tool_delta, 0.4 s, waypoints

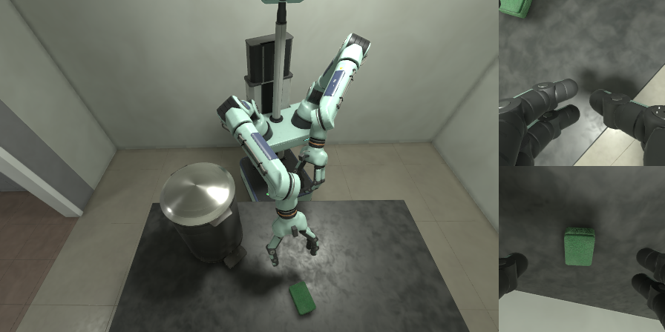R 113 797 267, 14 90 -41, 95 -1 32, 114, tips 0 -69 177, 15 67 178, -15 67 178. L 196 771 534, -16 89 -44, -68 22 70, 11, tips 0 20 177, 15 -13 178, -15 -13 178. Camera 968, -4 76 65, 100 5 0

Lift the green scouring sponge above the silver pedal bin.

R475499578501491501501t500500500i500500500m500500500 L506487541500507516495t500497500i500503499m500503499
